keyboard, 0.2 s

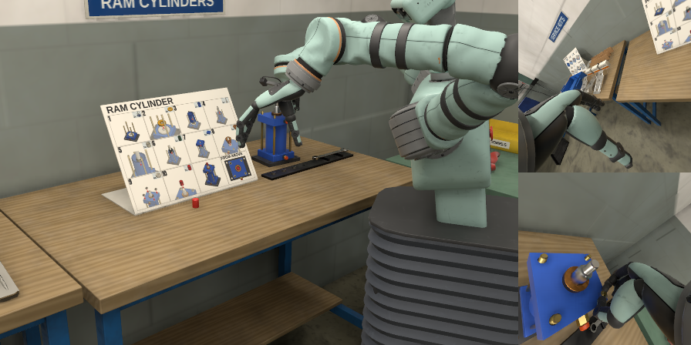R 113 421 1774, -1 100 0, 40 1 91, 2, tips 13 28 90, 16 48 91, 5 37 56. L 23 268 940, 0 100 0, 100 0 0, 81, tips 13 10 103, 18 -89 104, 3 -90 105. Base. Camera 576, 0 33 94, 100 -1 0

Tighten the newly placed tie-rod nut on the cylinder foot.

R> s1 e23 x2 thumb 0 -5 2 index -1 4 2 middle 0 0 -1
